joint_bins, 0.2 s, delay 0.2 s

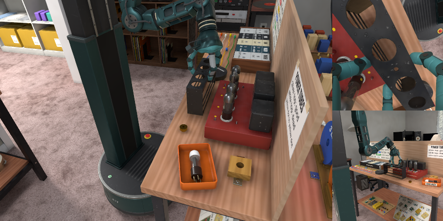R joints -16 -1 111 -36 -90 -122, 407 24 127, 0 0 -100, -66 75 -1, 66, tips 0 -37 150, 43 25 152, -32 19 151. Torso joints 828. Camera 712 -711 558, -45 65 -61, 85 53 -6

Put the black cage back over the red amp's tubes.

128 129 132 128 123 125 88 128 128 128 128 128 128 129 128 129 128
